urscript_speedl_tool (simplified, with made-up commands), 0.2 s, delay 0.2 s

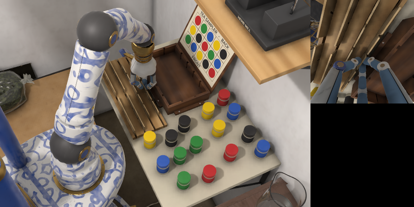R -31 1154 895, 0 100 0, 90 0 43, 4, tips 0 -11 148, 8 5 148, -8 5 148. Base. Camera 2054, 1 82 57, 100 -1 0

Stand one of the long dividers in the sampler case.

speedl(in_tool([0.000, 0.000, 0.000, 0.00, 0.00, 0.00]), a=5)
rq_move(219)
set_thumb([0.000, 0.072, -0.053])
set_index([-0.083, -0.044, -0.079])
set_middle([0.086, -0.049, -0.079])
set_base([0.000, 0.000, 0.00])
